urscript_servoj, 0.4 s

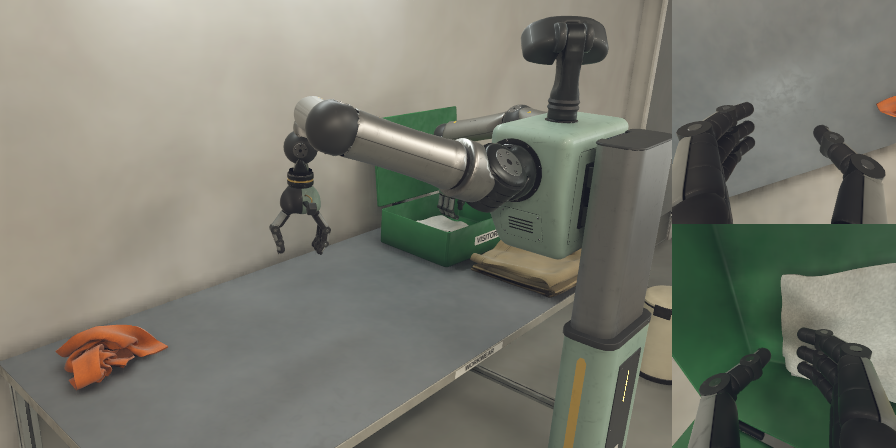R joints 91 35 -121 43 -70 -1 16, 659 -539 76, 5 -38 -92, 7 92 -38, 29, tips 0 -25 145, 23 24 146, 0 23 147, -23 23 147. L joints 134 61 -130 112 -83 17 15, 470 384 245, 0 1 -100, 50 87 1, 69, tips 0 44 145, 23 -42 146, 0 -42 147, -23 -42 147. Torso joints 747. Base. Camera -590 1358 814, 65 -68 -34, -71 -70 2
servoj([1.5799, 0.6046, -2.1071, 0.7516, -1.2300, -0.0100, 0.2758]) # right
rq_move(196) # right
set_thumb([0.000, -0.025, 0.145]) # right
set_index([0.023, 0.024, 0.146]) # right
set_middle([0.000, 0.023, 0.147]) # right
set_ring([-0.023, 0.023, 0.147]) # right
servoj([2.3392, 1.0661, -2.2754, 1.9468, -1.4424, 0.3018, 0.2555]) # left
rq_move(116) # left
set_thumb([0.000, 0.044, 0.145]) # left
set_index([0.023, -0.042, 0.146]) # left
set_middle([0.000, -0.042, 0.147]) # left
set_ring([-0.023, -0.042, 0.147]) # left
set_torso([0.747])
set_base([0.000, 0.000, 0.0000])

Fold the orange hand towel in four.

servoj([1.6772, 0.7185, -2.0595, 0.9706, -1.3016, -0.0660, 0.3402]) # right
rq_move(187) # right
set_thumb([0.000, -0.027, 0.145]) # right
set_index([0.023, 0.025, 0.146]) # right
set_middle([0.000, 0.024, 0.147]) # right
set_ring([-0.023, 0.025, 0.147]) # right
rq_move(114) # left
set_thumb([0.000, 0.045, 0.145]) # left
set_index([0.023, -0.043, 0.146]) # left
set_ring([-0.023, -0.043, 0.147]) # left
